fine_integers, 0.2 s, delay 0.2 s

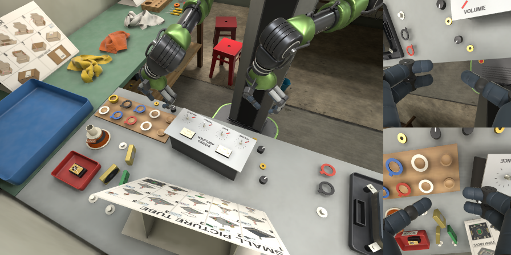R 503 -202 162, 0 0 -100, -10 100 0, 42, tips 0 -30 130, 12 29 131, -12 30 131. L 369 142 190, 12 42 -90, -18 -88 -43, 37, tips 0 28 130, 12 -27 131, -12 -26 131. Base. Camera 853 185 703, -48 -34 -81, -54 84 -4
50253,-20159,16189,1517,-31369,16,4237,0,-3008,13040,1152,2872,13112,-1151,3006,13117,36854,14211,18952,-26839,2794,-1034,3715,0,2764,12979,1151,-2680,13051,-1152,-2640,13080,0,0,0

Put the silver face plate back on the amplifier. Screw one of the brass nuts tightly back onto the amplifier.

43324,-21603,14882,2199,-31331,56,3410,0,-2538,12822,1151,2565,12992,-1152,2656,13000,36827,14328,17726,-29502,-8781,-38,3772,0,2789,13004,1151,-2721,13064,-1152,-2681,13093,18,-11,1
